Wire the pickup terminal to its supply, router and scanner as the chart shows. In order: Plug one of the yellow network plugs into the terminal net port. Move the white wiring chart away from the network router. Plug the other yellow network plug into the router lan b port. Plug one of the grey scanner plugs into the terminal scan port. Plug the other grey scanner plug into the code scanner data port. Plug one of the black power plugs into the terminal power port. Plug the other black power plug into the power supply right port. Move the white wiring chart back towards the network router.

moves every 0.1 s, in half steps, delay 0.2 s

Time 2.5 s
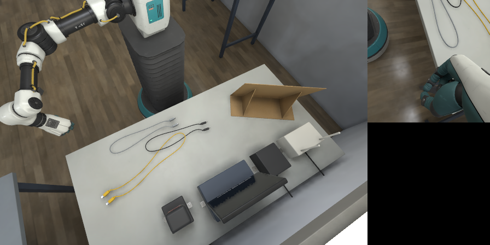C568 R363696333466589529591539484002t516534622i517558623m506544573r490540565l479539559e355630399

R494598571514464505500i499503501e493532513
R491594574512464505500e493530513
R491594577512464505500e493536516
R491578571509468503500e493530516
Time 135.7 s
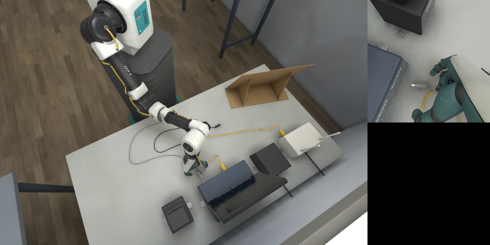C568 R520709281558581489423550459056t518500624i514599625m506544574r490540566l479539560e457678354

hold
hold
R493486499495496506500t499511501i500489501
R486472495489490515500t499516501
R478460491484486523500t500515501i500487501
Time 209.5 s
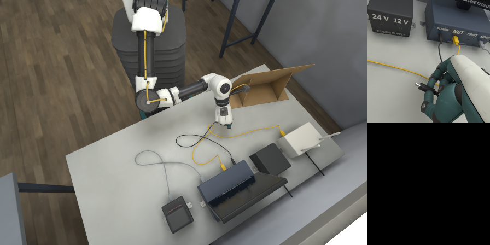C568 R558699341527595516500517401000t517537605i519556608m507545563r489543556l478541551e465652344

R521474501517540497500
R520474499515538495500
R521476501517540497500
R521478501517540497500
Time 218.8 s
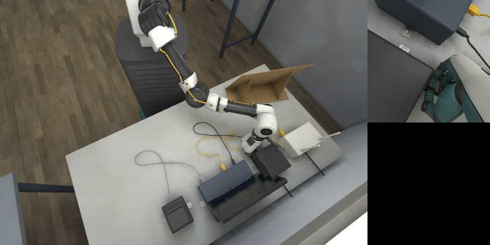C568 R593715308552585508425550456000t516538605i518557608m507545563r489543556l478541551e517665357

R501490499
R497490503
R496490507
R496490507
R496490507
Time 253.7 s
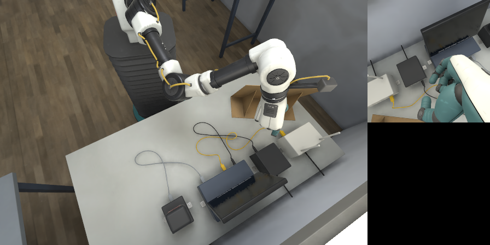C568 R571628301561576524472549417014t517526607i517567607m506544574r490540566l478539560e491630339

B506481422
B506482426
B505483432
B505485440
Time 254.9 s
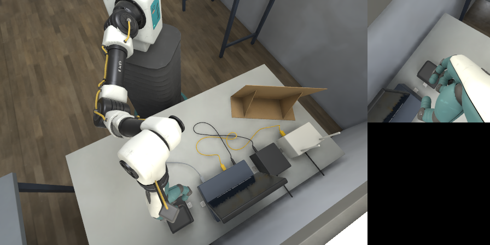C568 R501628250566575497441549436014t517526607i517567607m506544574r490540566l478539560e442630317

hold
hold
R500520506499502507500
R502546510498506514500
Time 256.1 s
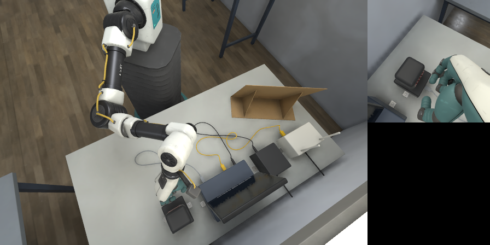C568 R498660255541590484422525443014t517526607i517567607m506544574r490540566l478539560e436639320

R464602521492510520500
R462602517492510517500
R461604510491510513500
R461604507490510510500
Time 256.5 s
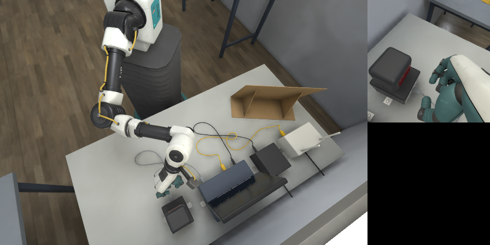C568 R491680259527594477415511448014t517526607i517567607m506544574r490540566l478539560e431648323

R462596503490506507500
R467586500492506506500
R474566498492504503500
R482548499
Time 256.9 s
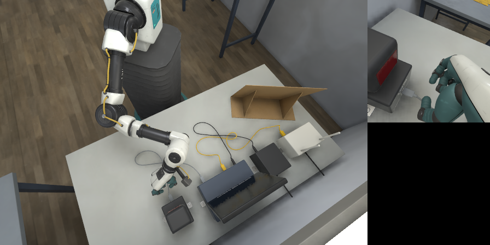C568 R482701259519593469412502453014t517526607i517567607m506544574r490540566l478539560e429661331

R489526500
hold
hold
hold
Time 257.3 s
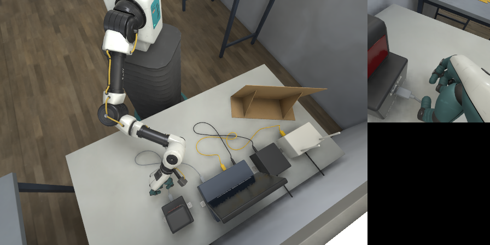C568 R480708258518593467411501453014t517526607i517567607m506544574r490540566l478539560e428664334

hold
hold
hold
R501496501
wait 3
R511506494499500501500
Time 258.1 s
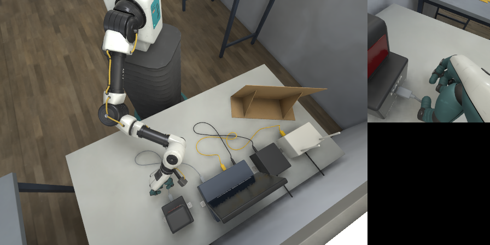C568 R480708258518593467411501453014t517526607i517567607m506544574r490540566l478539560e428664334

R525516488
R528526488
R521526492
R508522497
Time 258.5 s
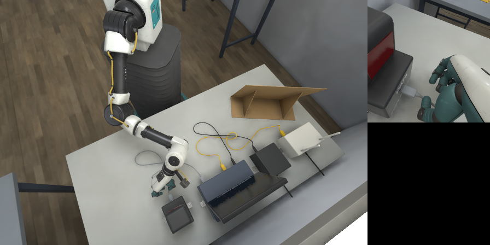C568 R484711256517593467411500453014t517526607i517567607m506544574r490540566l478539560e436669336

R501516499
hold
hold
R500496503
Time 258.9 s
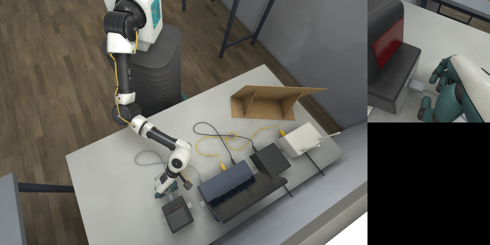C568 R485715255517593467411500453014t517526607i517567607m506544574r490540566l478539560e439672338

Rt500505500i500496501
hold
Ri501495500
Ri501494500
Rt501501500i501494500
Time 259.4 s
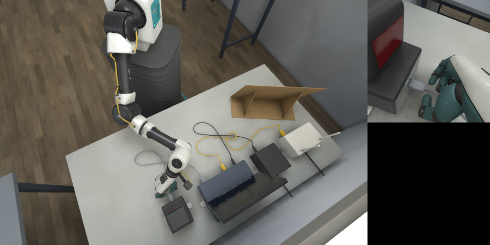C568 R485715255517593467411500453008t517531607i518563608m506543574r490540566l478539560e439672338

Rt500498500i500495500
Rt500496500i500494500
Rt500497500i501494500
Ri501494499
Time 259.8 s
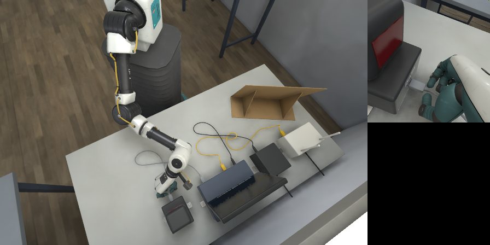C568 R485715255517593467411500453005t517531607i518557608m506543574r490540566l478539560e439672338

Rt500503499i500498498l500500499
Rt501508497i501496496m500500498r500500498l500500498
Rt501512496i502492494m500500497r500500497l501500497
Rt501512495i502490494m500500497r500500497
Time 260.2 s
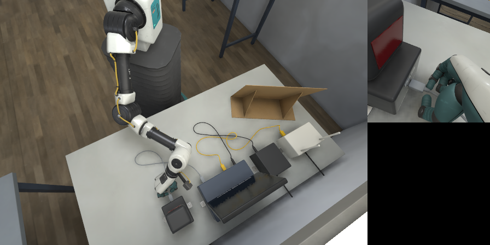C568 R485715255517593467411500454003t517530606i519553608m506543574r490540566l478539559e439672338

Ri501490494m500500497r500500497l501501497
R503496500t501509496i500489494m500500497r500500497
R506496497t501509496m500500497r500500497l500500498
R508494494t501510496i502489494m500500497r500500497l500500498
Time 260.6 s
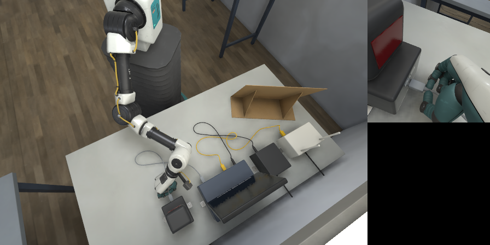C568 R485715255517593467411500454000t518536604i519552607m506544569r490540562l479540555e439672338

R508494491m500500497l500500498
R511494488i502488493m500500497r500501497l500501498
R512496487m500500497l500501498
R514494485
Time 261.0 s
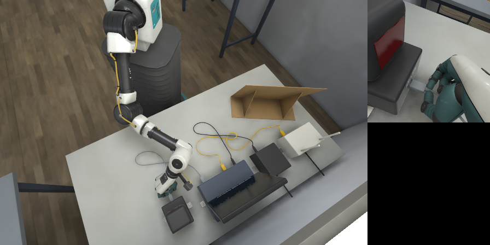C568 R485715255517593467411500454000t517536605i519552608m506544566r490540558l479540553e441672339

Rm500501498r499501499l500501499
Rl500501499
hold
Rr500501499
hold
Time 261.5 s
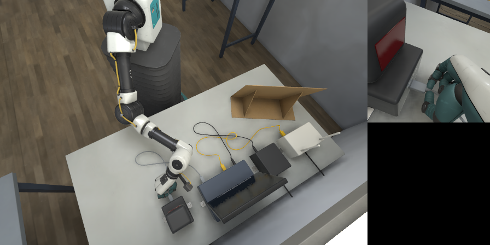C568 R485715254517593467411500454000t516537604i519552608m506545563r490542556l478542551e442672339

hold
R511494494
R508494500
R509492503
R507492504r500501500
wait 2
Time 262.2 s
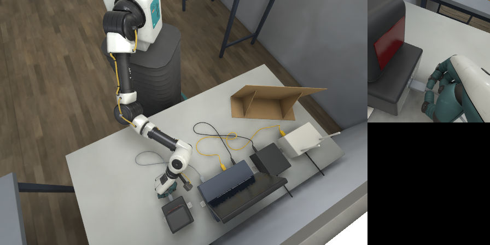C568 R485715255517593467411500454000t516537605i519552608m506545563r490542556l478542551e441672338

hold
R506494505
R503494508
R502494510
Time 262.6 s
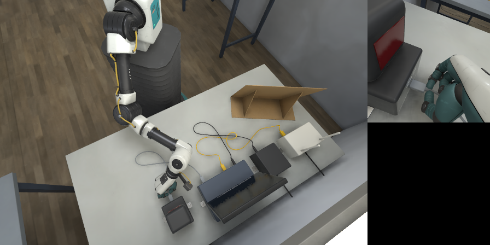C568 R485715255517593467411500454000t516537605i519552608m506545563r490543556l478542551e440672338

Rt502510495
hold
hold
R502494504
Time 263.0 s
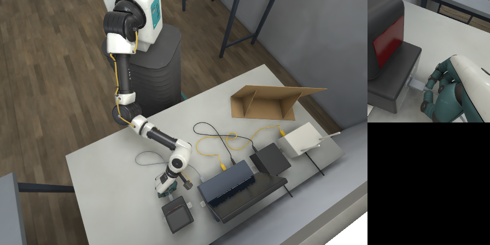C568 R485715255517593467411500454000t517537605i520552608m506545563r490543556l478542551e439672338

hold
Rt501505498i501494495m500500502r500499502l500499501
Rt500496501i499506498m500499507r500496504l501499503
Rt500491500i498515499m500500508r500498508l501497506
Rt500489501i498516500m500500506r500499507l501498507
Rm500501503
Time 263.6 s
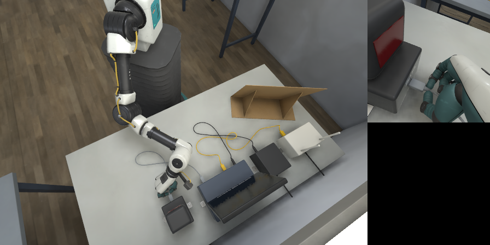C568 R485715256517593467411500453003t518533606i519558607m506544569r490540561l479540554e439672338

Ri499504500m500499504r500500502
R500498500m500499503r500500501l500500501
R500494503i500499500r500500501
R495474514
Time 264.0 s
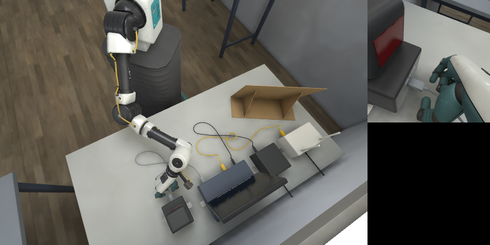C568 R485715256517593467411500453016t518525606i517569608m506544574r490540565l479539559e439672338

R487450526t498494500i499506500
R476424540t498486507i498516510
R472412551t498482515i498526518
R475420548t499474516i499527514
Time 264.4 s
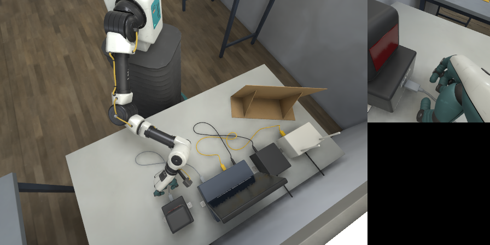C568 R483708259517593466411500454026t516519608i516576611m506543574r490540566l479539559e432667335

R483438536t501476509
R490454523t500484502i501509499
R495464517t499493499e483360451
R499478513e499400466
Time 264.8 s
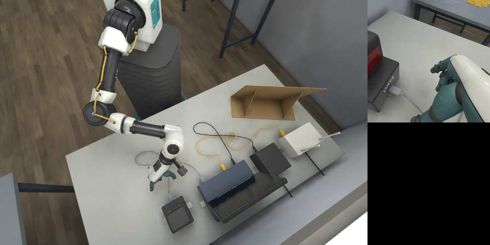C568 R479696266517592466412500453068t516490624i515603624m506543574r490540566l479539559e419646325

Re504454484
hold
hold
hold
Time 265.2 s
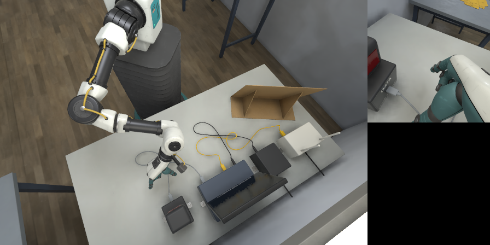C568 R479694268517593466411500454071t515488623i515604624m506543574r490540566l479539559e419633321

hold
hold
hold
hold
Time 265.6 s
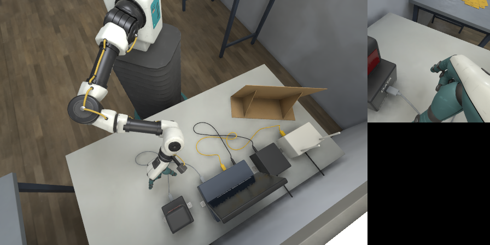C568 R479694268517593467411500454071t515488623i515604624m506543574r490540566l479539559e419633321

hold
hold
hold
hold
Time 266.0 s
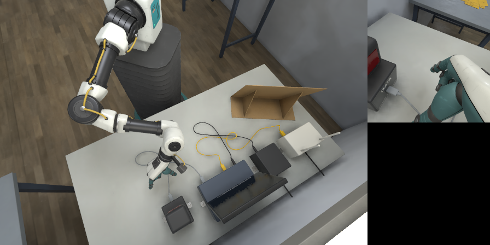C568 R479694268517593467411500454071t515488623i515604624m506543574r490540566l479539559e419633321

done
